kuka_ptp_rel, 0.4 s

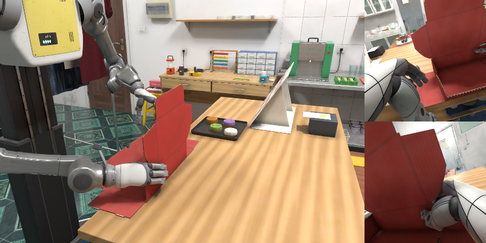R joints 5 30 -46 92 20 4 66, 545 -76 902, 17 87 -46, 96 -5 26, 0, tips 21 60 127, 24 73 135, 7 69 135, -12 66 131. L joints -16 44 -47 135 -18 -55 80, 365 179 954, 14 -36 -92, -99 -13 -9, 69, tips 12 -8 134, 25 -94 135, 7 -94 135, -11 -94 132. Torso joints 914. Base. Camera 944 -759 1366, -39 85 -35, 91 41 -1

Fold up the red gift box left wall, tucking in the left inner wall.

R: PTP_REL {A1 0.05, A2 0.01, A3 -0.03, A4 -0.06, A5 0.04, A6 0.03, A7 0.02}
L: PTP_REL {A1 -16.12, A2 -4.35, A3 15.49, A4 -12.95, A5 -2.98, A6 35.62, A7 8.23}
L: GRIP(69.2)
